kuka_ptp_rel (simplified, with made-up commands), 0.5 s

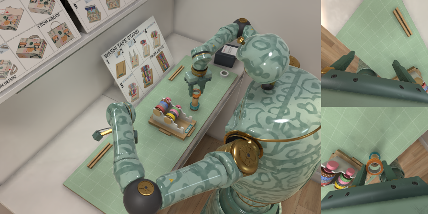R joints 102 43 -90 126 -126 110 -96, 404 -152 122, 1 0 -100, -60 -80 0, 45. L joints 133 64 -118 116 -110 104 -131, 447 320 177, -1 0 -100, 57 -82 -1, 110. Torso joints 251. Base. Camera 36 753 1048, 36 -58 -73, -85 -53 0

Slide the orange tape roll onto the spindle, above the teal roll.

R: PTP_REL {A1 -3.06, A2 -0.18, A3 -1.99, A4 -0.27, A5 -2.87, A6 -2.75, A7 1.38}
R: GRIP(34.7)
L: PTP_REL {A1 0.00, A2 0.05, A3 -0.01, A4 0.00, A5 -0.01, A6 -0.01, A7 -0.04}
